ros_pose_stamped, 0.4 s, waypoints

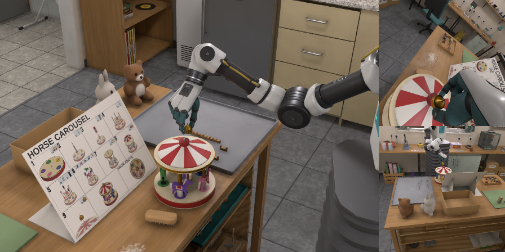R 560 -265 1034, 0 0 -100, 44 90 0, 14, tips 15 26 124, 15 65 125, 7 45 63, -10 44 56, -22 42 51. Base. Camera 305 999 1860, 16 -83 -54, -98 -19 0
pose: {position: {x: 0.5603, y: -0.2647, z: 1.0341}, orientation: {x: -0.225, y: -0.974, z: 0.000, w: 0.002}}
gripper: {position: 0.0137}
thumb: {thumb_x: 0.0151, thumb_y: 0.0260, thumb_z: 0.1239}
index: {index_x: 0.0151, index_y: 0.0648, index_z: 0.1252}
middle: {middle_x: 0.0067, middle_y: 0.0446, middle_z: 0.0630}
ring: {ring_x: -0.0101, ring_y: 0.0435, ring_z: 0.0556}
little: {little_x: -0.0220, little_y: 0.0420, little_z: 0.0506}
base: {forward: 0.0000, left: 0.0000, turn_left: 0.000}

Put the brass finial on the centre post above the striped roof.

pose: {position: {x: 0.5660, y: -0.2535, z: 1.0327}, orientation: {x: -0.195, y: -0.981, z: 0.000, w: 0.002}}
gripper: {position: 0.0002}
thumb: {thumb_x: 0.0161, thumb_y: 0.0394, thumb_z: 0.1204}
index: {index_x: 0.0172, index_y: 0.0507, index_z: 0.1211}
middle: {middle_x: 0.0067, middle_y: 0.0447, middle_z: 0.0630}
ring: {ring_x: -0.0102, ring_y: 0.0437, ring_z: 0.0555}
little: {little_x: -0.0217, little_y: 0.0420, little_z: 0.0505}
